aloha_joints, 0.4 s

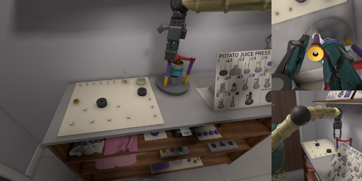R joints 137 40 53 98 -56 -83 161, 737 -219 235, -1 0 -100, 89 -46 -1, 39. Torso joints 510. Base. Head -3 41. Camera 134 -5 526, 75 -4 -66, -5 -100 0
[2.383, 0.692, 0.917, 1.705, -0.981, -1.451, 2.817, 0.35, 0.510, 0.000, 0.000, 0.000, -0.049, 0.719]

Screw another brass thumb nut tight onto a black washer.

[2.327, 0.723, 1.008, 1.707, -1.032, -1.504, 2.279, 0.35, 0.508, 0.000, 0.000, 0.000, -0.049, 0.718]
